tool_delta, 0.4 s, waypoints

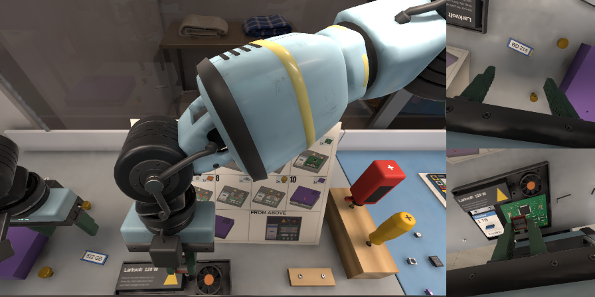R -66 360 79, 1 97 -26, 100 -1 -1, 21. L -308 410 154, 0 100 0, -100 0 -1, 78. Base. Head 0 48. Camera 522, 0 74 68, 100 0 0

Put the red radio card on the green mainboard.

R515554573501500498497 L500499500500500500499
